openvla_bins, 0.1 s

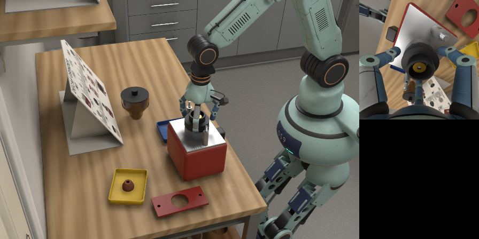R 59 1 1328, -3 79 62, -93 20 -30, 86, tips 0 -51 147, 44 25 147, -44 25 147. Base. Camera 1002, 2 -79 -61

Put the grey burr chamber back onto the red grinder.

128 128 128 128 128 128 156 128 130 128 126 127 128 130 127 128 128 128 128
